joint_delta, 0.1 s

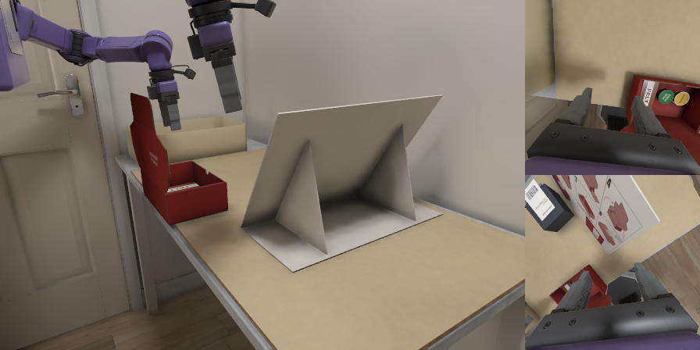R joints 72 73 111 126 44 108 42, 450 -269 1049, 21 0 -98, -41 -91 -9, 75. L joints 66 53 101 117 36 105 30, 450 181 942, 9 1 -100, 1 -100 0, 70. Torso joints 826. Base. Camera 204 -832 1112, 45 84 -31, 88 -48 -2

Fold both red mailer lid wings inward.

R500503501503501499501500 L500501500503499501502500 B500500500
